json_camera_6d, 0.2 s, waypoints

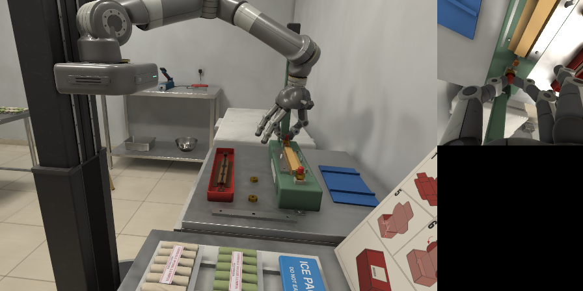R 243 -41 963, -7 89 44, -97 4 -23, 7, tips 0 -16 174, 30 96 176, 0 14 176, -30 95 176. Base. Camera 366, 3 -95 -32
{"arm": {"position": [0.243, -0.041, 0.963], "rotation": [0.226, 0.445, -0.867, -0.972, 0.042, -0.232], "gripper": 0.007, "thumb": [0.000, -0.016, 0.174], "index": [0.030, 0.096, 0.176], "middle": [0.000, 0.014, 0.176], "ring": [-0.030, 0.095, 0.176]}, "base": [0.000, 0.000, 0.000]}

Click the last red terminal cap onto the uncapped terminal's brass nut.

{"arm": {"position": [0.242, -0.024, 0.969], "rotation": [0.227, 0.444, -0.867, -0.971, 0.034, -0.237], "gripper": 0.000, "thumb": [0.000, 0.018, 0.155], "index": [0.030, 0.096, 0.176], "middle": [0.000, -0.036, 0.142], "ring": [-0.030, 0.096, 0.176]}, "base": [0.000, 0.000, 0.000]}
